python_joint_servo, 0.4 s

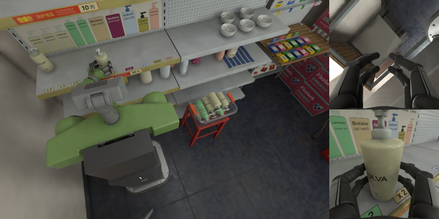R joints -53 6 72 61 -41 -115 169, 544 11 1104, 84 -51 -18, -51 -86 1, 65, tips 18 -43 146, 18 38 146, -18 38 146, -18 -43 146. L joints 1 -26 26 32 113 144 -107, -66 235 467, -97 14 -19, 4 -71 -71, 20, tips 18 18 146, 18 -18 147, -18 -18 147, -18 18 147. Torso joints 525. Base. Camera -298 -112 1863, 44 -16 -88, -34 -94 0
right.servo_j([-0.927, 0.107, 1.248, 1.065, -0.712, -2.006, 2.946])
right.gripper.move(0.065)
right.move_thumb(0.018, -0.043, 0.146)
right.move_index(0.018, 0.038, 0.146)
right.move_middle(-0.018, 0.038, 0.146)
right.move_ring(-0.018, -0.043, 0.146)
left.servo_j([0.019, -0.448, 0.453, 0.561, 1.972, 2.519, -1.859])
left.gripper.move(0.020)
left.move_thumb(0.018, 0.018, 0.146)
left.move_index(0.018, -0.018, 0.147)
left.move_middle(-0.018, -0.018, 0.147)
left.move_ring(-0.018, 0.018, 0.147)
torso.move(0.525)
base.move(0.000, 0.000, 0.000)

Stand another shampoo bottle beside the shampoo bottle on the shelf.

right.servo_j([-0.931, 0.103, 1.250, 1.069, -0.715, -2.009, 2.947])
right.gripper.move(0.050)
right.move_thumb(0.018, -0.017, 0.141)
right.move_index(0.018, 0.002, 0.136)
right.move_middle(-0.018, 0.002, 0.136)
right.move_ring(-0.018, -0.008, 0.138)
left.gripper.move(0.019)
left.move_index(0.018, -0.017, 0.146)
left.move_ring(-0.018, 0.018, 0.146)
